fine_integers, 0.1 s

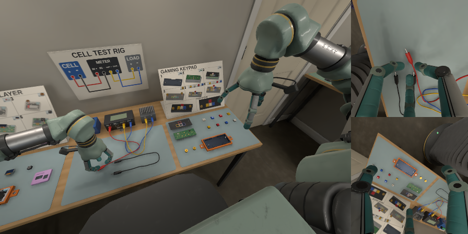R 335 -382 284, 0 0 -100, 0 100 0, 142, tips 0 -82 147, 71 41 147, -71 41 147. L 459 177 50, -2 9 -100, 92 39 1, 26, tips 0 21 146, 18 -10 146, -18 -10 147. Base. Camera 101 -32 590, 65 -26 -71, -37 -93 0
33503,-38160,28426,3,-31395,-40,14210,0,-8182,14668,7069,4080,14675,-7070,4080,14674,45856,17738,5017,-16949,-25615,-911,2588,0,2101,14624,1836,-1038,14630,-1811,-1006,14677,0,0,0

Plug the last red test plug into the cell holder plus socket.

33517,-38129,28434,4,-31385,-38,14210,0,-8180,14669,7068,4079,14675,-7068,4079,14675,45719,18569,2990,-16970,-25591,-893,2609,0,2049,14623,1851,-1036,14626,-1826,-1003,14672,0,-3,1
